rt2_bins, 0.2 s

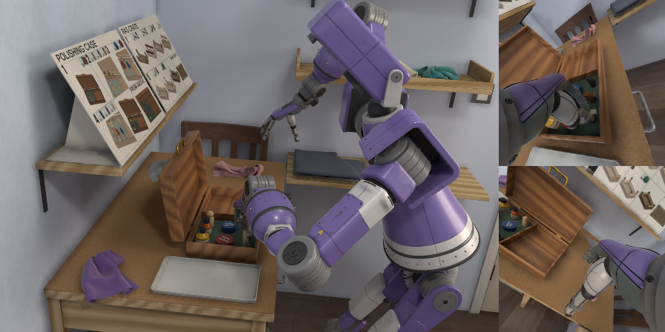R 310 -454 232, 0 0 -100, 100 0 0, 96, tips 15 -12 123, 21 106 124, 4 106 125, -13 107 122. L 398 -43 79, 1 -1 -100, -37 93 -1, 8, tips 15 -34 124, 24 -54 125, 6 -61 125, -10 -43 56. Base. Camera 367 1209 826, 3 -92 -39, -100 -5 5

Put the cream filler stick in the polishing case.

0 128 128 128 128 128 128 0 128 128 128 128 128 128 128 128 128 128 128 128 127 129 128 127 127 128 255 128 128 128 128 128 128 128 128 128 128 128 128 128 128 128
